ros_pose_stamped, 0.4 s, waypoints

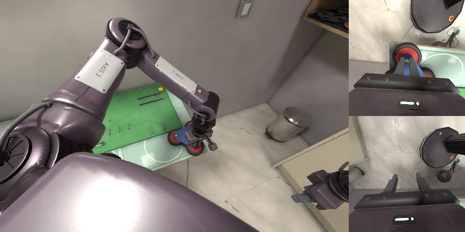R 371 -290 974, 0 1 -100, -82 57 0, 50. L 413 88 855, 0 0 -100, -79 62 0, 12. Base. Head 30 54. Camera 118 35 1476, 51 30 -81, 50 -87 0
right_pose: {position: {x: 0.3708, y: -0.2904, z: 0.9740}, orientation: {x: -0.463, y: 0.887, z: 0.003, w: 0.002}}
right_gripper: {position: 0.0502}
left_pose: {position: {x: 0.4128, y: 0.0882, z: 0.8553}, orientation: {x: 0.437, y: -0.899, z: 0.000, w: 0.000}}
left_gripper: {position: 0.0121}
base: {forward: 0.0000, left: 0.0000, turn_left: 0.000}
head: {pan: 0.525, tilt: 0.943}

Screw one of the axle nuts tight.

right_pose: {position: {x: 0.3710, y: -0.2905, z: 0.9735}, orientation: {x: -0.463, y: 0.887, z: 0.004, w: 0.002}}
left_pose: {position: {x: 0.4134, y: 0.0882, z: 0.8547}, orientation: {x: 0.350, y: -0.937, z: -0.001, w: 0.001}}
left_gripper: {position: 0.0271}
base: {forward: 0.0001, left: 0.0000, turn_left: 0.000}
head: {pan: 0.523, tilt: 0.942}
